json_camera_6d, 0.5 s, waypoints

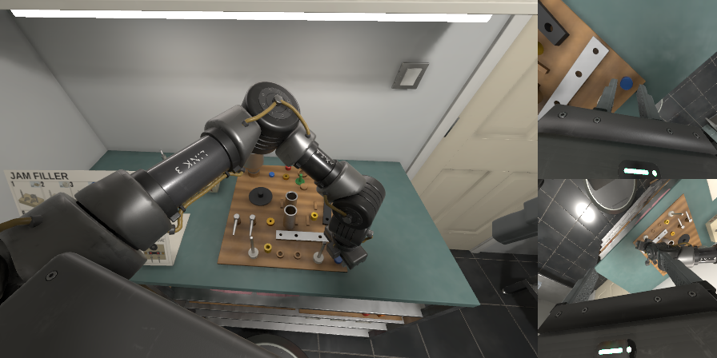R 249 71 153, -10 56 82, -83 -51 24, 110. L 211 229 607, 16 63 76, 44 65 -62, 35. Base. Head 21 46. Camera 648, 0 -69 -72
{"right": {"position": [0.249, 0.071, 0.153], "rotation": [-0.553, 0.653, -0.517, -0.826, -0.509, 0.242], "gripper": 0.110}, "left": {"position": [0.211, 0.229, 0.607], "rotation": [0.883, -0.436, 0.176, 0.442, 0.645, -0.623], "gripper": 0.035}, "base": [0.000, 0.000, 0.000], "head": [0.371, 0.808]}

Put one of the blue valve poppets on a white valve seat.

{"right": {"position": [0.249, 0.071, 0.153], "rotation": [-0.553, 0.653, -0.517, -0.826, -0.509, 0.242], "gripper": 0.110}, "left": {"position": [0.212, 0.242, 0.623], "rotation": [0.883, -0.436, 0.173, 0.443, 0.650, -0.618], "gripper": 0.035}, "base": [0.000, 0.000, 0.000], "head": [0.369, 0.807]}
